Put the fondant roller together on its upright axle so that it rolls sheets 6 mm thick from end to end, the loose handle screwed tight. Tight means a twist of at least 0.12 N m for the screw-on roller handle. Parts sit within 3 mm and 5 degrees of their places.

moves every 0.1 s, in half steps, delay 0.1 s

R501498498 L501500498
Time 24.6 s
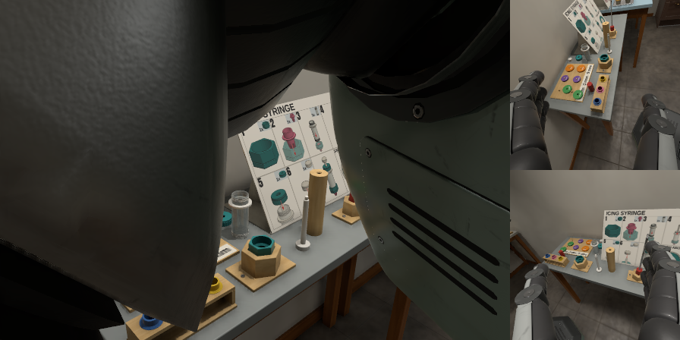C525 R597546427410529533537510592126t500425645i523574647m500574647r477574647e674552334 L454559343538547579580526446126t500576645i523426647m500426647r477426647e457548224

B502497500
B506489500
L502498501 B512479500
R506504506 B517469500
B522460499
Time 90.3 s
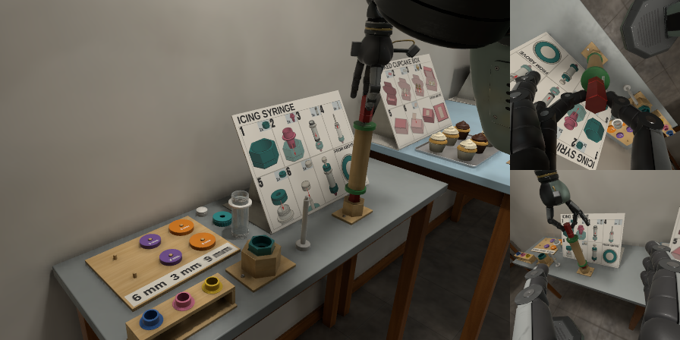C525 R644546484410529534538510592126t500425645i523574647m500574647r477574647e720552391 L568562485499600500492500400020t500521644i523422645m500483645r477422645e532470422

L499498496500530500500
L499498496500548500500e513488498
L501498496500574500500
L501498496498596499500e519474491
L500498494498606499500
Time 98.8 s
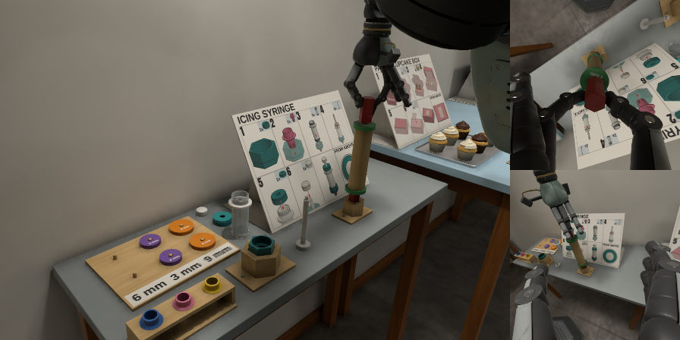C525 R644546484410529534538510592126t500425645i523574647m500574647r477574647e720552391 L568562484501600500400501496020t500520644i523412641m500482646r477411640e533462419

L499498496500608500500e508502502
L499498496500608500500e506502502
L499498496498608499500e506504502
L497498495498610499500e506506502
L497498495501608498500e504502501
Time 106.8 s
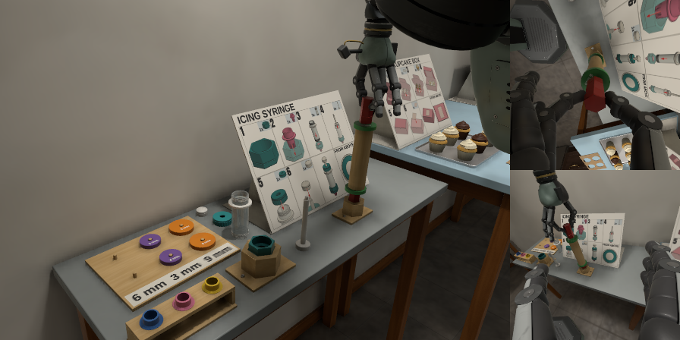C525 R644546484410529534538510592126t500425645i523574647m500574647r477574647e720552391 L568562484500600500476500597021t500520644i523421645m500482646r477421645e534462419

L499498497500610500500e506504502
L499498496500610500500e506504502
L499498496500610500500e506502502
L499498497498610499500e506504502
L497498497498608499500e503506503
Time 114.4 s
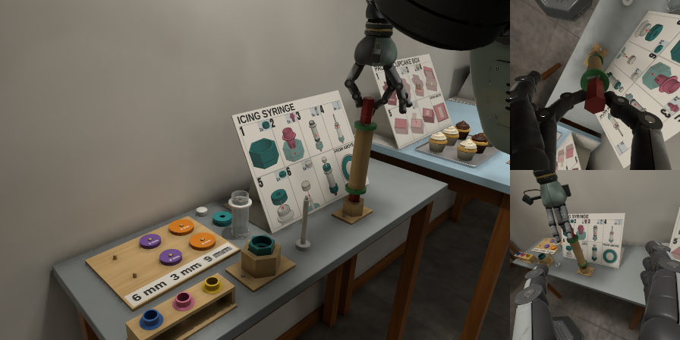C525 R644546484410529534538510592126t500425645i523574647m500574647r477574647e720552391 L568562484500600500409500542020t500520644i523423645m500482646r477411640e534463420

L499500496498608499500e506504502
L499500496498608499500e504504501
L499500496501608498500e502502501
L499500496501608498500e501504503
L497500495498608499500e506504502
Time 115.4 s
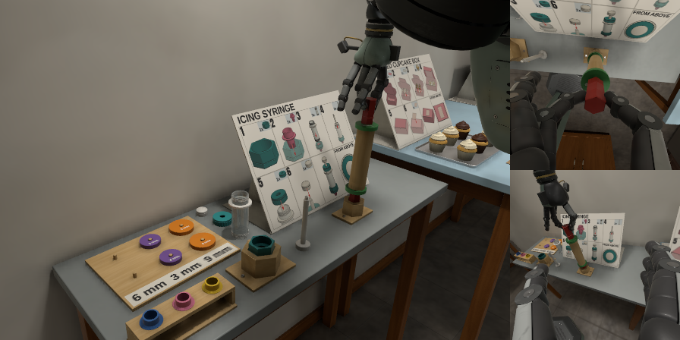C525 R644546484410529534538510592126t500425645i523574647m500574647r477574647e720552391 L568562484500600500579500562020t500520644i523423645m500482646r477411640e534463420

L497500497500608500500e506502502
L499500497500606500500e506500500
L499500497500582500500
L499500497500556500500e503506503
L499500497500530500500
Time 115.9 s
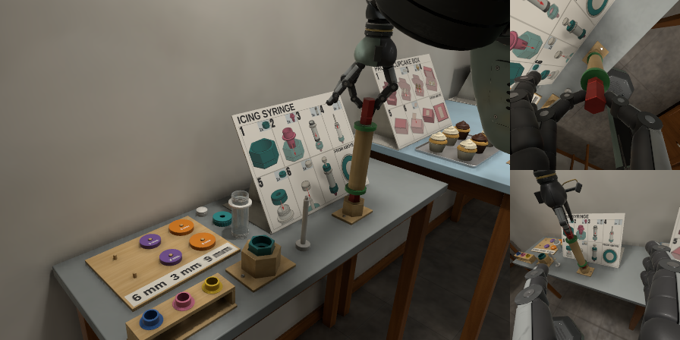C525 R644546484410529534538510592126t500425645i523574647m500574647r477574647e720552391 L568562484499600500598501478020t500520644i523423645m500482646r477411640e535462419

hold
hold
hold
L499498496500498500500t500490496m500516494
L499498496500496500500t500496499m500506498
L499500497501494498500t500501500m500499500
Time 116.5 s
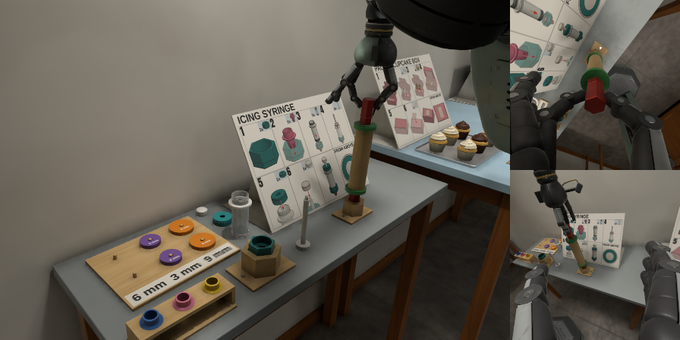C525 R644546484410529534538510592126t500425645i523574647m500574647r477574647e720552391 L568562484500600500596500471021t500520644i523423645m500482646r477411640e535462420

L497500497501490498500
L497498495500476500500t500501500
L497498495500458500500t500501500m500500499
L499498497500430500500t500503500i500495498m500497500r500498498
L499498497500406500500t500508500i500490495m500492500r500494496
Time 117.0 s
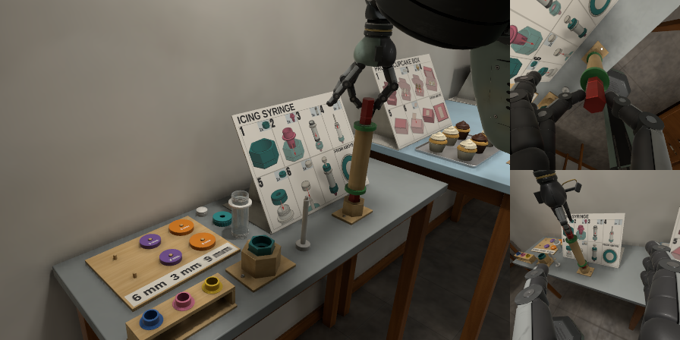C525 R644546484410529534538510592126t500425645i523574647m500574647r477574647e720552391 L568562484500600500600500496026t500522645i523423645m500479646r477411640e533464420

L499498496502396501500t500511500i500487493m500490500r500491494
L499498496501392503500t500508500i500484490m500493500r500490492
L499498496500392500500t500503500i500489493m500497500r500494495e500518506
L499498496500392500500i500492494
L499498496500394500500i500494496r500496497e505508504
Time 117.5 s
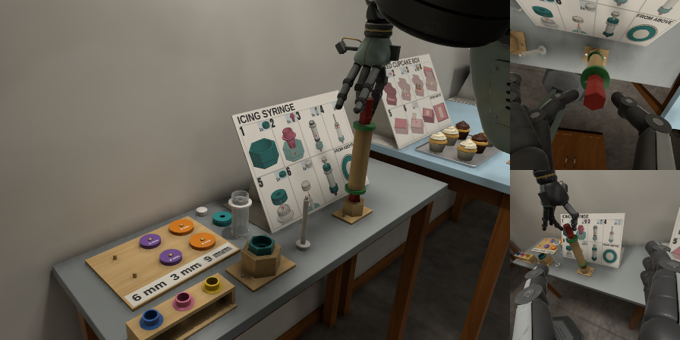C525 R644546484410529534538510592126t500425645i523574647m500574647r477574647e720552391 L568562484500600500558500581044t500532645i523404634m500470646r477403634e530470422

L499500496500392500500i500495497r500496496e508498500
L499498496501392503500i500496497r500496496e512498502
L499498496501394503500e508504502
L499498496502392501500e506502502
L499498497500392500500e506500500
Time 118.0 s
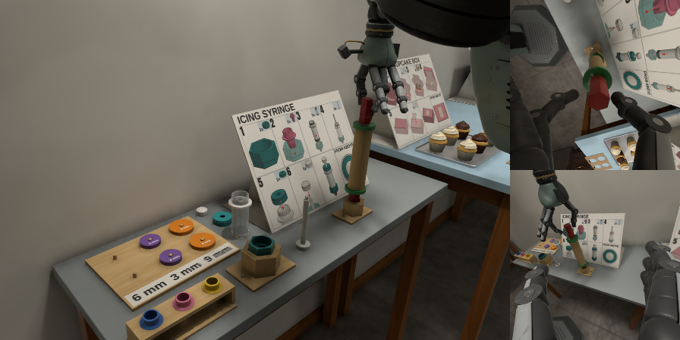C525 R644546484410529534538510592126t500425645i523574647m500574647r477574647e720552391 L568562484499600500472500596044t500532645i523398630m500470646r477398630e530471422

L499498497500392500500e508504502
L499498497502392501500e506504502
L499498497502394501500e506500500
L499498497500394500500e506504502
L499498497500392500500e506504502
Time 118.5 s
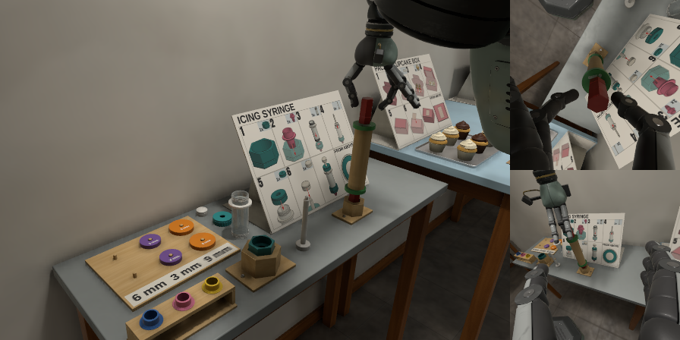C525 R644546484410529534538510592126t500425645i523574647m500574647r477574647e720552391 L568562484500600500402500517044t500532645i523398630m500470646r477398629e530470422

L499500497502392501500e506502502
L499500497502392501500e506504502
L499498497500392500500e506500500
L499498496500392500500e506504502
L499496497502394501500e504502501
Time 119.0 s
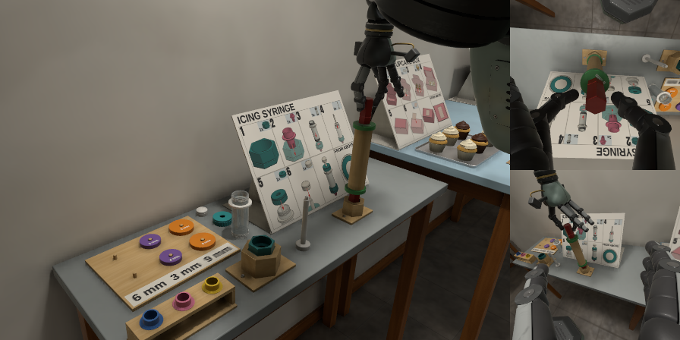C525 R644546484410529534538510592126t500425645i523574647m500574647r477574647e720552391 L568562484500600500427500432044t500532645i523398630m500470646r477398629e531471422

L497498497502392501500e501508503
L497498497500398500500e504504501
L499500496500418500500
L499498496502444501500
L499500496500470500500
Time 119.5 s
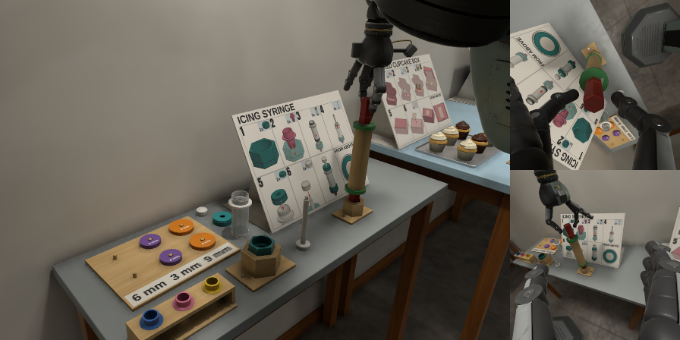C525 R644546484410529534538510592126t500425645i523574647m500574647r477574647e720552391 L568562484500600500515500401044t500532645i523398630m500470646r477398629e530471422

L497498497
hold
hold
L497498497502502501500t500499500m500501500
L495496496502504501500t500495500m500505500
L495496496503504499500t500492500m500508500
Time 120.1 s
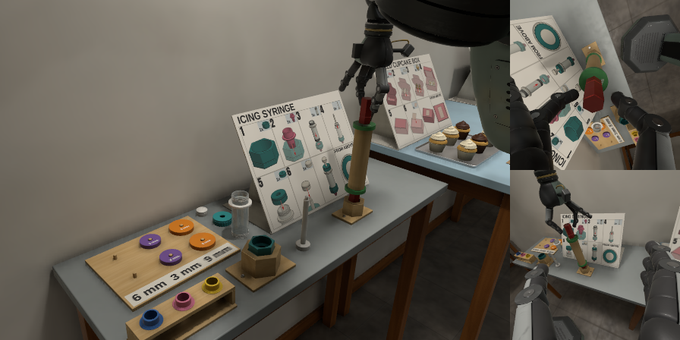C525 R644546484410529534538510592126t500425645i523574647m500574647r477574647e720552391 L568562484500600500523500403044t500531645i523398630m500470646r477398629e530473423

L497498497501504498500t500489500m500510500
L499500497500504500500
L499500496500506500500t500497499i500500499m500505499r500501501
L499498496500516500500t500493498i500502502m500511497r500504504
L499498497500532500500t500490496i500506505m500516494r500506505e511488497
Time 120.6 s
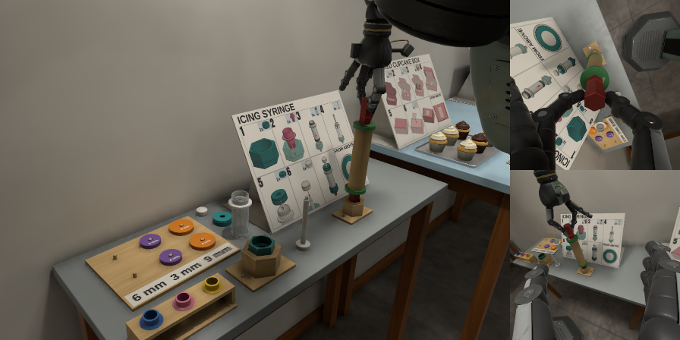C525 R644546484410529534538510592126t500425645i523574647m500574647r477574647e720552391 L568562484500600500518500402024t500521645i523399630m500480646r477398629e529472422

L499498497500562500500t500490497i500507505r500506505
L499498496500590500500t500490497i500507505m500514495r500506505
L499498496501602498500i500507505r500506505
L499498496501604498500i500507504r500507505e519472493
L499498496500606500500i500507504
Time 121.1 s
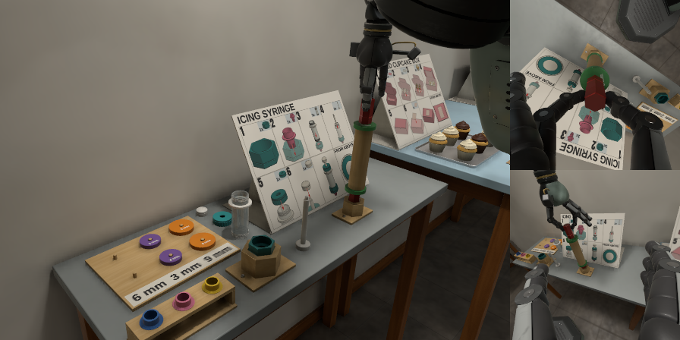C525 R644546484410529534538510592126t500425645i523574647m500574647r477574647e720552391 L568562484500600500465500406021t500520644i523408637m500482646r477404635e531468421

L499498496500606500500
L499498496498606499500i500506503r500504502e511494497
L497498495498606499500i500506503r500504503e506504502
L497498495500606500500i500505503r500505503e504502501
L497498495500606500500i500504502r500503502e503506503
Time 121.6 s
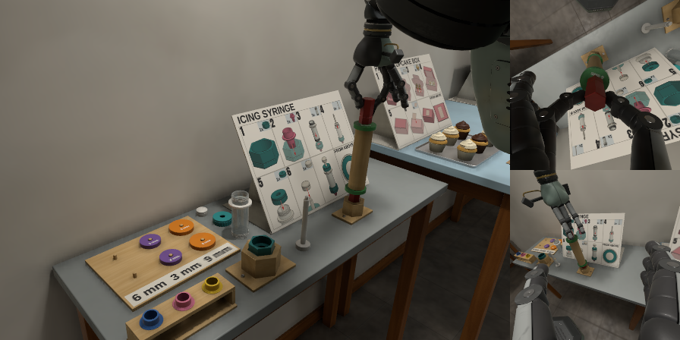C525 R644546484410529534538510592126t500425645i523574647m500574647r477574647e720552391 L568562484500600500402500478021t500520644i523417643m500482646r477413641e534463420

L499498496500606500500r500499499e505506504
L499498496499606497500i500501500r500499499e505506504
L497498495498606499500e508502500
L497498495500606500500i500501500r500502501e508500500
L499498496500606500500r500503502e506502502
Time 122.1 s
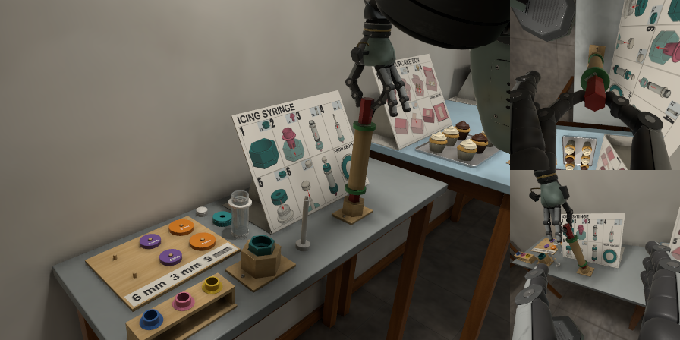C525 R644546484410529534538510592126t500425645i523574647m500574647r477574647e720552391 L568562484500600499435501576021t500520644i523422645m500482646r477415642e534463420

L499498496500606500500e503506503
L497498497501606498500e506502502
L497498497498606499500i500499500m500515495r500500499e508502500
L497498497498606499500e508504502
L499498496500604500500r500500499e506502502
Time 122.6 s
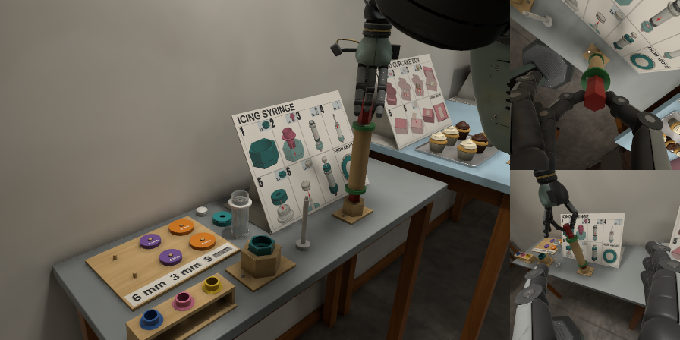C525 R644546484410529534538510592126t500425645i523574647m500574647r477574647e720552391 L567562484500600499529501596021t500520644i523423645m500482646r477418644e534463420

L499498497500598500500r500504502e502504501
L499498497500588500500
L499500497501572498500e503504503
L499498496500560500500
L497498497500546500500
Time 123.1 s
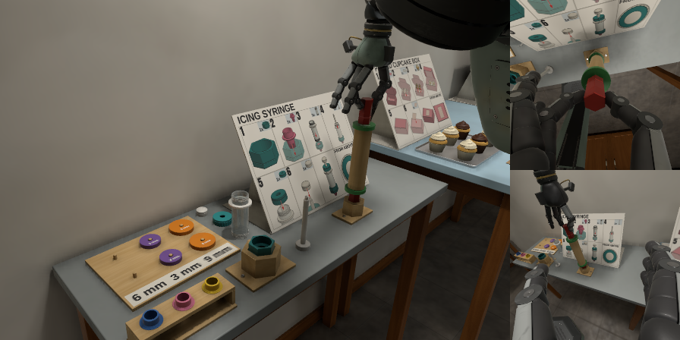C525 R644546484410529534538510592126t500425645i523574647m500574647r477574647e720552391 L567562484499600500589501546021t500520644i523422645m500482646r477421645e534462419

L497498497500536500500e503506503
L497498497500526500500
L497500497500518500500
L499500496500510500500e503510505
Le501510504
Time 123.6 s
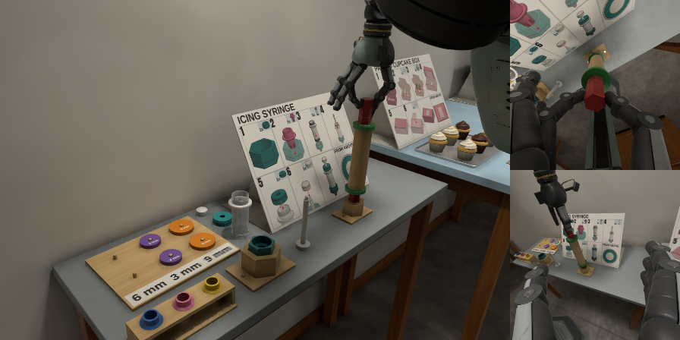C525 R644546484410529534538510592126t500425645i523574647m500574647r477574647e720552391 L567562484499600500599501512021t500521644i523422645m500482646r477422645e534462419

hold
hold
L497500495500504500500t500493498m500511496
Lt500498499m500504499
L497500495500504500500t500501500m500499500
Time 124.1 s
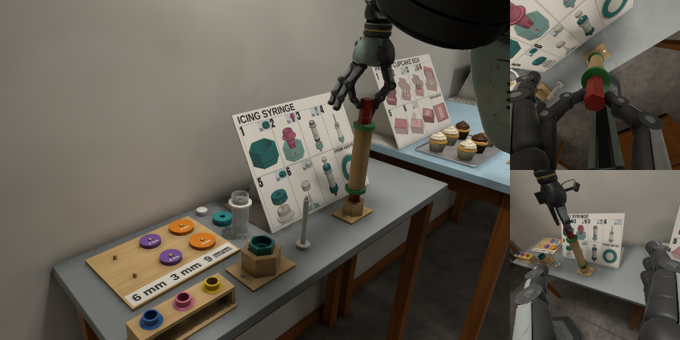C525 R644546484410529534538510592126t500425645i523574647m500574647r477574647e720552391 L568562484499600500600501510022t500521645i523422645m500481646r477422645e534463420

L497498495
L499492497m500499500
L499482497t500501500m500499500
L499466497t500503500m500497500
L498452493t500507500i500492496m500493500r500492496
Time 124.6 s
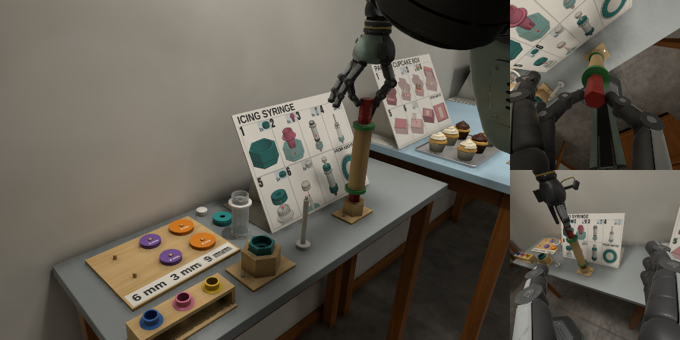C525 R644546484410529534538510592126t500425645i523574647m500574647r477574647e720552391 L567560484499600500600501509027t500523645i523422645m500479647r477422645e534462419

L498446487504500499500t500510500i500486492m500490500r500486492
L495450477509500499500t500511500i500485491m500489500r500482488
L490464459518500497500t500512500i500487491m500489500r500487491
L487480440525502495500t500508500i500489492r500490492
L485488426530502492500i500491493r500494495
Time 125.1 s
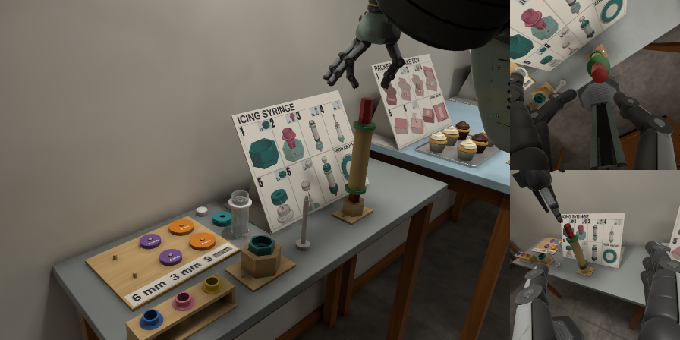C525 R644546484410529534538510592126t500425645i523574647m500574647r477574647e720552391 L566549478500600510600499508053t500536645i523405635m500465647r477404634e526453413

L485492422531500493500r500495496
L485494420533500494500r500497498
L488494423533500494500
L490494430529500494500
L491496443523500495500
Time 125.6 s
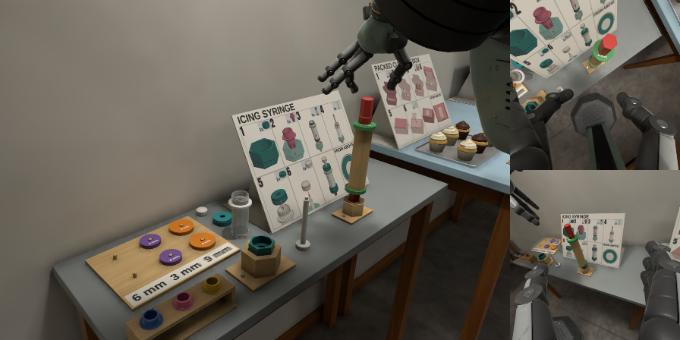C525 R644546484410529534538510592126t500425645i523574647m500574647r477574647e720552391 L563547461505593537599492507059t500539645i523398630m500463647r477398629e502447399

L492498460516500497500
L493498475509500499500e492494487
L498498487504500499500e498494493
L500500494e501498498
hold
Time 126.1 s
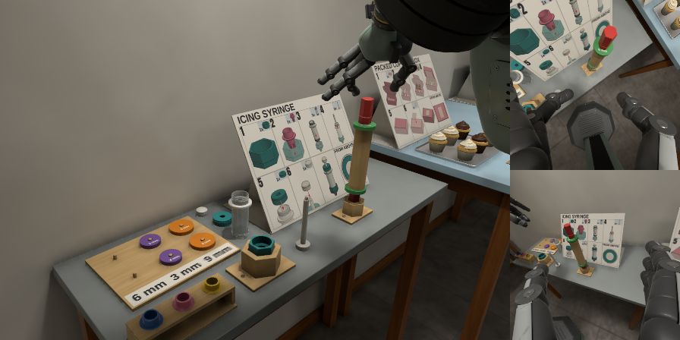C525 R644546484410529534538510592126t500425645i523574647m500574647r477574647e720552391 L562546452508586550599488505059t500539645i523398630m500463647r477398629e497445393

hold
hold
hold
hold
hold
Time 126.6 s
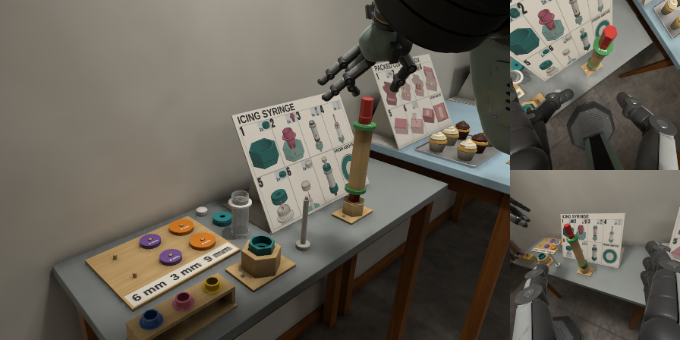C525 R644546484410529534538510592126t500425645i523574647m500574647r477574647e720552391 L562546452508587549599488505059t500539645i523398630m500463647r477398629e497445393

hold
hold
hold
hold
hold
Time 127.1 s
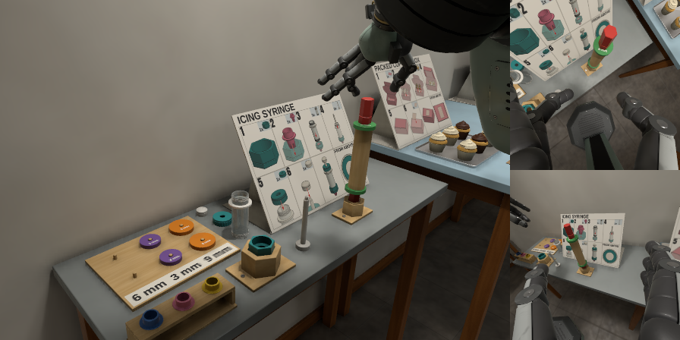C525 R644546484410529534538510592126t500425645i523574647m500574647r477574647e720552391 L562546452508587549599488505059t500539645i523398630m500463647r477398629e497445393

done
